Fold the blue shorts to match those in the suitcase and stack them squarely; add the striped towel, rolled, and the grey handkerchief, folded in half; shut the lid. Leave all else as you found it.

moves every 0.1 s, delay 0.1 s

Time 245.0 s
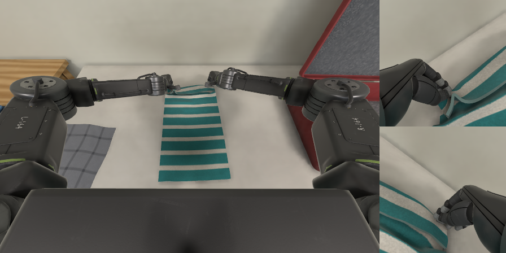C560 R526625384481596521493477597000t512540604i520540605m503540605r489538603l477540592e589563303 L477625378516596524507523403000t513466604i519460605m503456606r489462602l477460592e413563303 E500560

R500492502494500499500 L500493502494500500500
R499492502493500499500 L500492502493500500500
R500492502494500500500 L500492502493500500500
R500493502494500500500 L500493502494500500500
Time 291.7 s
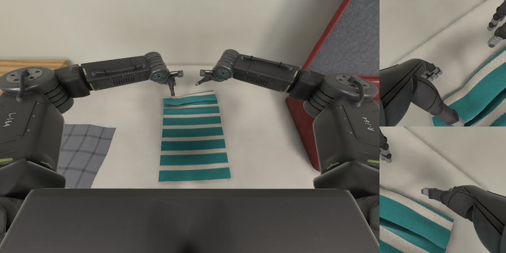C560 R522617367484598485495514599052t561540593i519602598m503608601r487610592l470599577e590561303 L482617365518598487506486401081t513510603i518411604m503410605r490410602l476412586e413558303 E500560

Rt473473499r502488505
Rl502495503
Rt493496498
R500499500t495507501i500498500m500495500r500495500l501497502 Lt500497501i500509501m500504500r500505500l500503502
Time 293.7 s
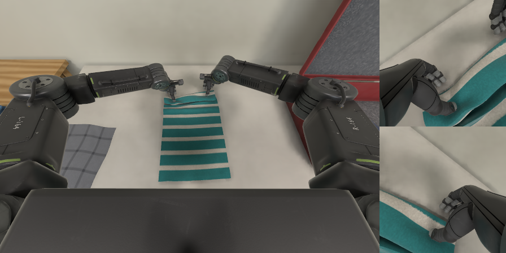C560 R522626374483598486493513599042t513513604i517566605m504567605r490568602l477568592e585565305 L481626365518598489507487401042t513488605i517434605m503433605r489433602l477431591e414562303 E500560

Lt499500500
Rt500499500
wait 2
R499500498t500504500i500496500m500497500r500496500l500496500 Lt500496500i500504500m500504500r500504500l500505500
R499500497499499500500t500505500i500495500m500495500r500495500l500495500 L500501500499499500500t500495500i500505500m500505500r500505500l500506500
R499500496i500495500r500495500l500495500 Li500505500m500505500r500505500l500506500
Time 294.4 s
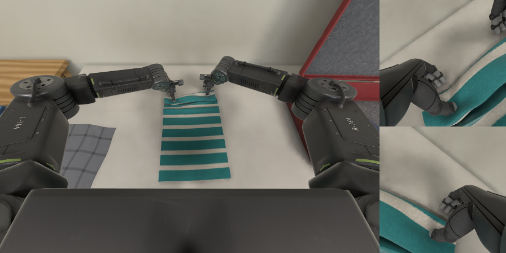C560 R522626374483598486493513599041t513513604i517566605m504566605r490567602l476567592e585565305 L481626365518598489507487401040t513487605i517435605m503434605r489434602l477433591e414563303 E500560

R500500497498500500500t500504500i500495500m500495500r500495500l500495500 L500500501498500499500t500495500i500505500m500505500r500505500l500506500
R500500497497500500500t500504500i500495500m500496500r500495500l500495500 L500500501497500499500t500495500i500505500m500505500r500505500l500506500
R500500497496500500500i500495500m500496500r500495500l500495500 L500500501497500500500t500494500i500505500m500505500r500504500l500505500e505497503
R500500497496500500500t500504500i500495500m500496500r500495500l501495500 L500500501496500500500t500494499i500505500m500505500r500504500l500505500e505496503
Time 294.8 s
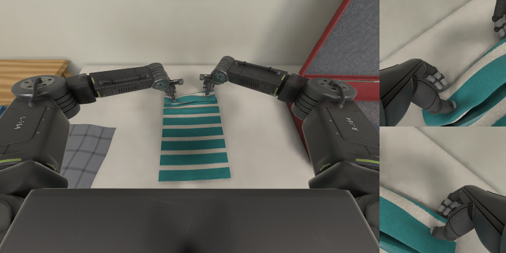C560 R521626373484597484493515599030t512517604i517559605m504560605r490560602l476560592e584565305 L481626365519597486507485401030t513484605i517441605m503441605r490441602l477441591e415563303 E500560

R500499497495500500500t500504500i500495500m500496500r500495500l501495500 L500500501496500500500t500493499i500505500m500505500r500504500l500505500
R500499496495500500500t500504500i500495500m500496500r500495500l500495500 L500500501495500500500t500493500i500505500m500505500r500504500l500505500
R500499497494500499500t500504500i500495500m500496500r500495500l500495500 L500500501494500499500i500505500m500505500r500504500l500505500
R500500497492500499500t500505500i500495500m500496500r500495500l500495500 L500501501492500499500t499494500i500505500m500505500r500504500l500505500
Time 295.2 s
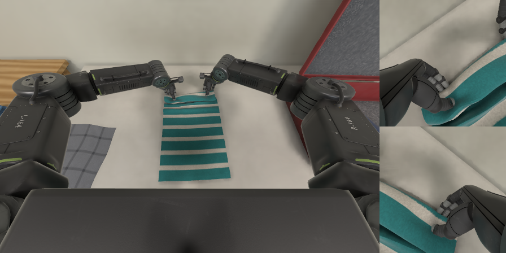C560 R521626372484596479492520598020t512521604i517552605m504555605r490554602l477554592e584565305 L481626365519596482507480402020t513480605i517448605m503447605r490446602l477447591e416562304 E500560

R500500497491500499500i500495500m500495500r500495500l500495500 L500501501491500499500t500492499i500505500m500506500r500504500l500505500
R500500498489500499500t500505500i500494500m500495500r500495500l500495500 L500501501489500499500t500491499i500506500m500506500r500505500l500505500
R500500498488500499500t500505500i500494500m500495500r500495500l500495500 L501500501489500499500i500506500m500506500r500505500l501505500
Rt500506500i500493499m500495500r500494500l500495500 L501500501491500499500t499492499i500507499m500506499r500505500l501505500
